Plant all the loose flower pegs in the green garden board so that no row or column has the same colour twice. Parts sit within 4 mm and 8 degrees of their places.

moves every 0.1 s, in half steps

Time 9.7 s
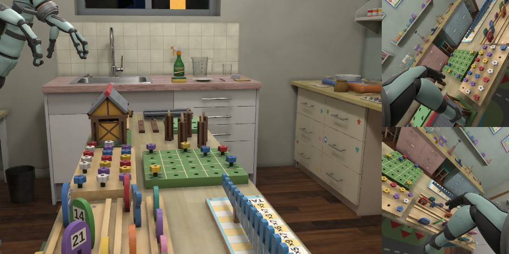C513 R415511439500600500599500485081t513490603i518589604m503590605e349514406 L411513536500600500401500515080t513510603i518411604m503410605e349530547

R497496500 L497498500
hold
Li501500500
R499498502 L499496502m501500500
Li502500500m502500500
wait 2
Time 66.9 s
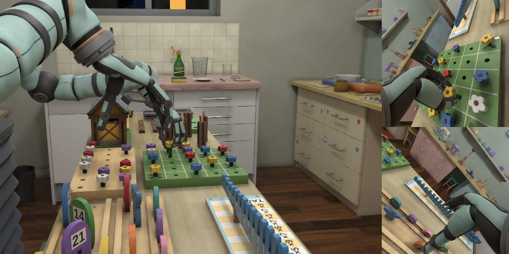C513 R476534402500600500599500515081t513490603i518589604m503590605e437513329 L484573519500600500412500548020t513477604i520444605m505444605e392536537

L498520499500510500500
L498516499500506500500
L498508499
hold
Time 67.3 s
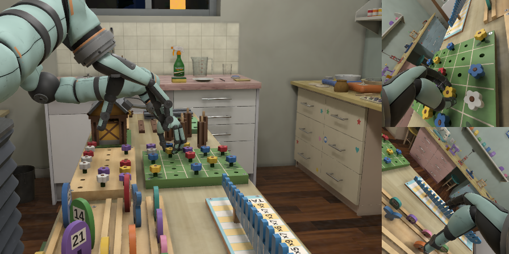C513 R476534402500600500599500515081t513490603i518589604m503590605e437513329 L484577519500600500415500552020t512477604i520444605m506444605e393536536

L497498500
hold
hold
hold
Lt500495499i499502500m500503499
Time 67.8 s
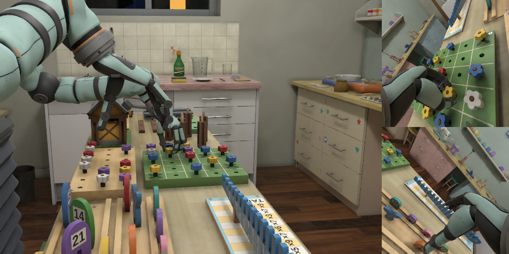C513 R476534402500600500599500515081t513490603i518589604m503590605e437513329 L484577519500600500415500552020t512477604i520444605m506444605e393536536

L498500499t501500500i500501500m500501500
Lt500501500i500499500m500499500
Lt500502500i500498500m500498500
L497498500t500502500i500497500m500497500
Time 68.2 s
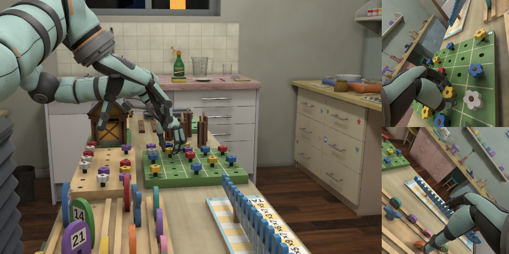C513 R476534402500600500599500515081t513490603i518589604m503590605e437513329 L484577519500600500415500552024t512479604i520442605m506442606e393536536

L498492499t500503500i500497500m500497500
L498484499t500505500i500495500m500494500
L496476499
L482464502m500497500
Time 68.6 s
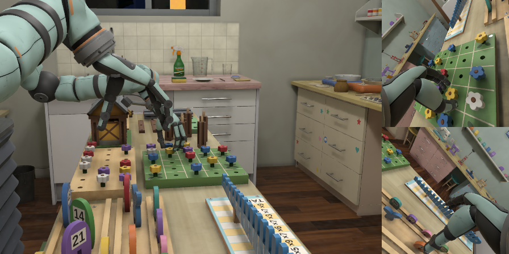C513 R476534402500600500599500515081t513490603i518589604m503590605e437513329 L483574519500600500415500552033t512483604i520438605m506437606e393535537

L461460504500498500500
L431474505500494500500t501501500e436506521
L405490507500492500500
L392496508500490500500
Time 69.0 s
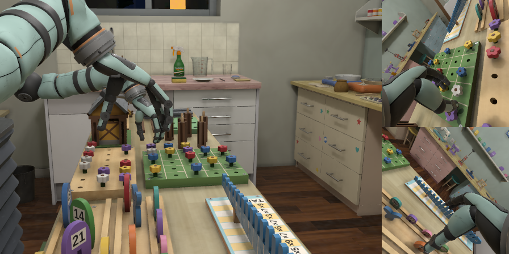C513 R476534402500600500599500515081t513490603i518589604m503590605e437513329 L470569520500600500413500549035t513484604i520437605m506436606e379536542

L391498507500490500500
L391500507499492502500e391496507
L389500508499492502500e389492498
L392500508499490502500e388484493
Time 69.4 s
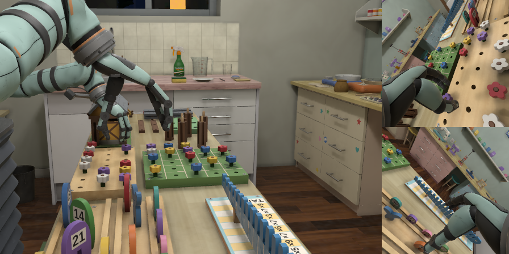C513 R476534402500600500599500515081t513490603i518589604m503590605e437513329 L446569522500600500409500542035t513484604i520437605m506436606e354535544

L398502507499490502500e394480484
L419516507500494500500e417488476
L446530504500496500500e443500473
L473530501
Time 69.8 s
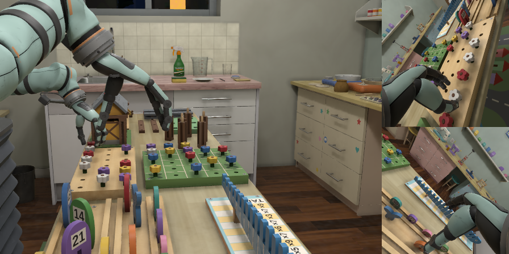C513 R476534402500600500599500515081t513490603i518589604m503590605e437513329 L428574523501600500407501537035t513484604i520437605m506436606e335532539

L491522499
L498512499
hold
hold
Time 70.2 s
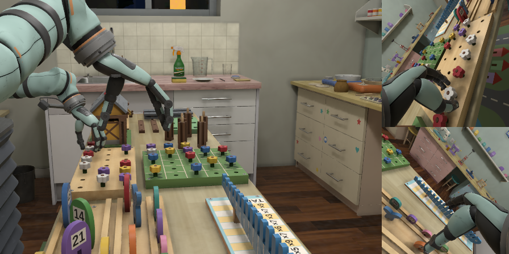C513 R476534402500600500599500515081t513490603i518589604m503590605e437513329 L427577523500600500407500537035t513484604i520437605m506436606e334533538

hold
L497498500t500495500i500505500m499506500
L499500502t500489500i500511500m499512500
Lt500488500i500512500m500512500
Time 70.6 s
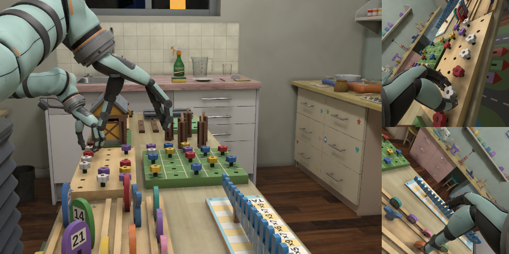C513 R476534402500600500599500515081t513490603i518589604m503590605e437513329 L427577523500600500407500537022t513479605i521443606m505444606e334533538

L498498499t500496500i499502500m500502499
Lt501493498i499501499m500502498
L498494499t501489496i499503498m500503497
L498486499t501490497
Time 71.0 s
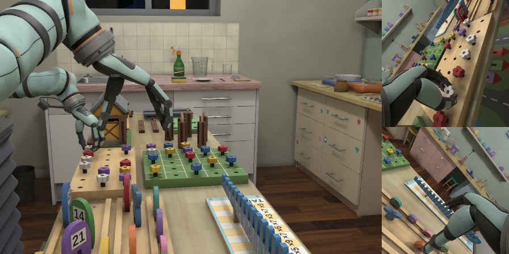C513 R476534402500600500599500515081t513490603i518589604m503590605e437513329 L427576523500600500407500537020t513477604i520443605m505444605e334533538

L498476499t501490497i499507498m500506498
L500458500
L506444499500498500500
L532442503500492500500i499506499e539494527
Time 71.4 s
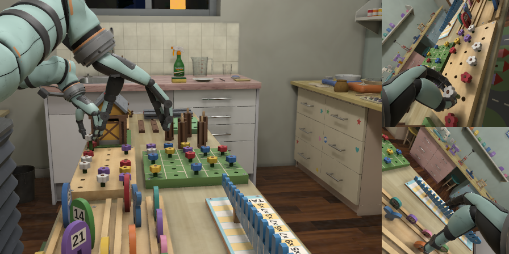C513 R476534402500600500599500515081t513490603i518589604m503590605e437513329 L429567523500600500406500535020t513477604i520444605m506445605e335530542

L562450509500484500500e570506525
L586470513500480500500e589516519
L598488513500478500500e600522507
L601496512500478500500e602524498
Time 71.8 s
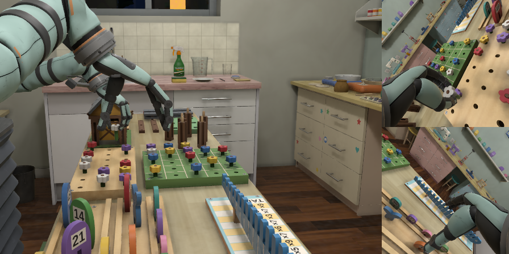C513 R476534402500600500599500515081t513490603i518589604m503590605e437513329 L446562526499600500403499523020t513477604i520444605m506445605e353533546

L600496514501478498500e600520489
L600496514501478498500e599516484
L601496512501478498500
L603498513501478498500
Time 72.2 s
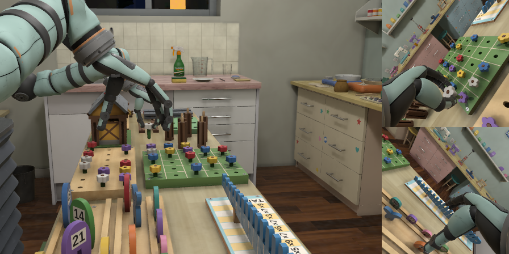C513 R476534402500600500599500515081t513490603i518589604m503590605e437513329 L471562529499600500400499504020t513477604i520444605m506445605e376536543

L603498513501478498500
L601498512501478498500
L600498514501478498500
L600498514501476498500
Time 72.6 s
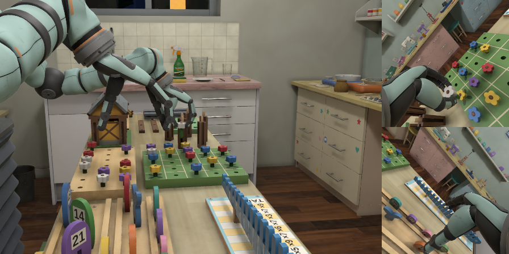C513 R476534402500600500599500515081t513490603i518589604m503590605e437513329 L495562533499600499401499487020t513477604i520444605m506445605e397533537

L600498514502476497500
L598500513502478497500
L592506511501480498500
L568524508501486498500
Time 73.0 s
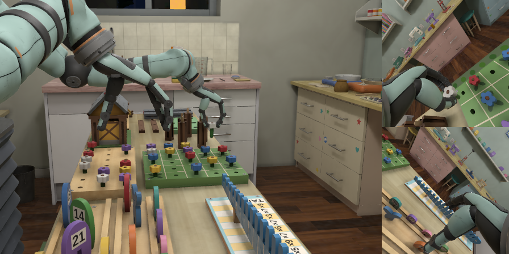C513 R476534402500600500599500515081t513490603i518589604m503590605e437513329 L516563536499600499404499471020t513477604i520444605m506445605e418524528

L538538505501490498500
L516534501
L503524500t500489498m499504499
L496512499
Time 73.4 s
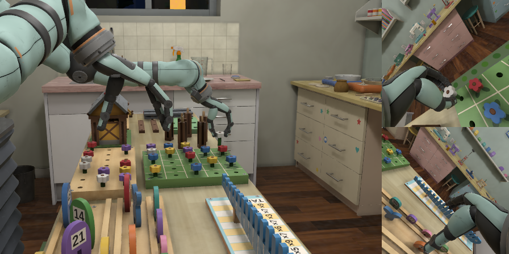C513 R476534402500600500599500515081t513490603i518589604m503590605e437513329 L520570536500600499405499468020t513477604i520444605m505444605e424520523

L496502499501500498500
hold
hold
L497502500497502500500
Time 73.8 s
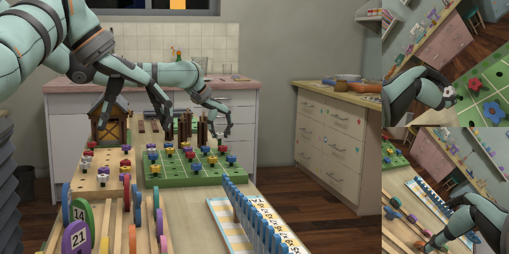C513 R476534402500600500599500515081t513490603i518589604m503590605e437513329 L520571536500600500405500468020t513477605i520444605m505444605e424520523

L497508500
L497514500497504500500
L496520499
L497518500498504499500
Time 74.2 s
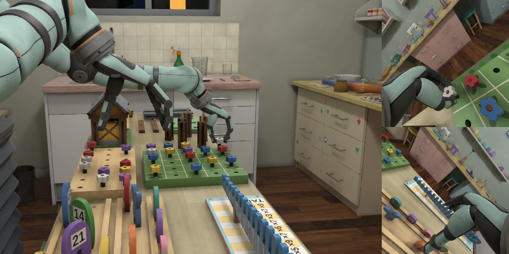C513 R476534402500600500599500515081t513490603i518589604m503590605e437513329 L520575537499600498405499470020t513477605i520444605m505444605e425520522

L497516500
hold
hold
L497498500
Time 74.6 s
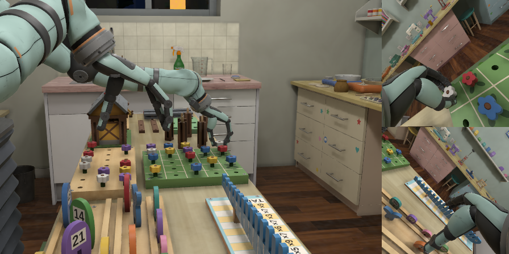C513 R476534402500600500599500515081t513490603i518589604m503590605e437513329 L520577537500600497404499471020t513477605i520444605m505444605e425519521

hold
hold
Lt500492498i499504499m500503499
L498500499t500497500i500501500m500501500
Lt500501500i500499500m500499500
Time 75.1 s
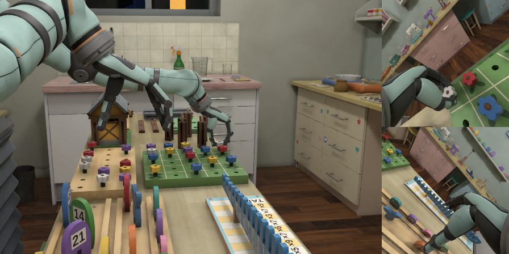C513 R476534402500600500599500515081t513490603i518589604m503590605e437513329 L520577537500600497404499471021t512478605i520444605m505444605e426519521

L496498499t500501500i500498500m500498500
L496496499t500501500i500498500m500498500
L497492500t500502500i500497500m500497500
L497484500t500506500i500495500m500494500
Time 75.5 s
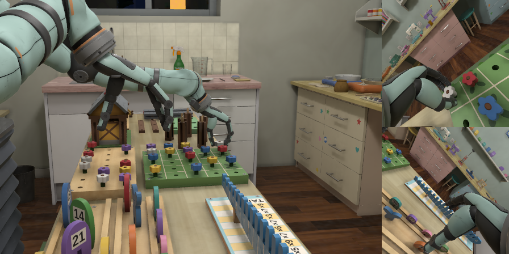C513 R476534402500600500599500515081t513490603i518589604m503590605e437513329 L520577537500600497404499471026t512480605i520441605m505441605e425519521

L494474498i500495500
L480464498
L460460499500502500500m501498500
L428474498500504500500
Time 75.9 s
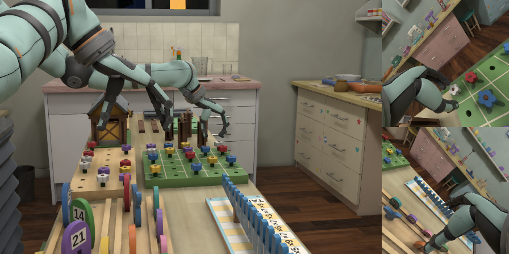C513 R476534402500600500599500515081t513490603i518589604m503590605e437513329 L515571537500600498404499472035t512485605i520437606m505437605e419524526

L401488499500504500500
L389496498500506500500
L389498498502506501500
L389498498
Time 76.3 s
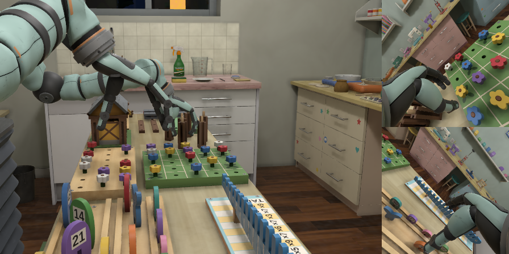C513 R476534402500600500599500515081t513490603i518589604m503590605e437513329 L493569536500600499403500475036t512485605i520437606m506436605e397536534

L389498498499504502500
L387500497499506502500
L387500497499506502500
L389500498500506503500
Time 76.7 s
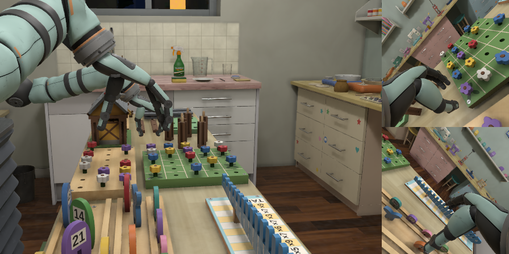C513 R476534402500600500599500515081t513490603i518589604m503590605e437513329 L468569536501600499402500479036t512485605i520437606m506436605e373539540

L389498498502506501500
L387498497500504500500
L389500498499504502500
L390500497499506502500
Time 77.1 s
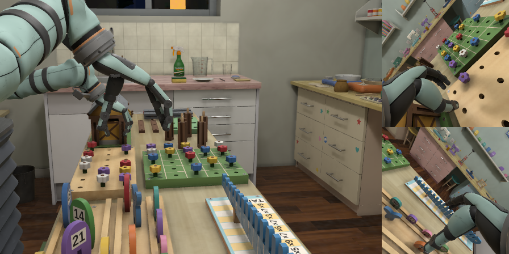C513 R476534402500600500599500515081t513490603i518589604m503590605e437513329 L441569536500600500401500483036t512485605i520437606m506436605e348536541

L396502498
L418516499502504501500
L445530498
L474530499e474504477
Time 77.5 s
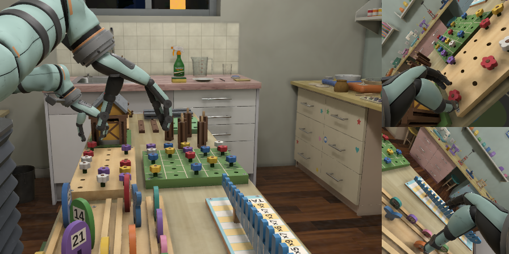C513 R476534402500600500599500515081t513490603i518589604m503590605e437513329 L426574535500600501401500485036t512485605i520437606m506436605e330531538

L493522500499500502500e493510485
L498512499
hold
hold
